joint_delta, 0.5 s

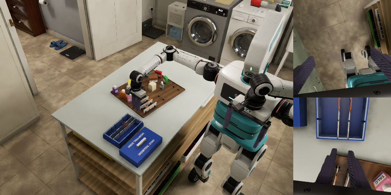R joints 84 88 -91 94 -91 82 1, 380 -542 113, 1 -1 -100, 9 -100 1, 25. L joints 154 22 -126 79 -34 100 -138, 412 156 483, 0 0 -100, 0 -100 0, 128. Torso joints 389. Base. Camera 1147 376 1259, -51 -55 -66, -74 68 1

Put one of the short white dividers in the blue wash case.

R514667446644488467519500 L500500500500499499500500
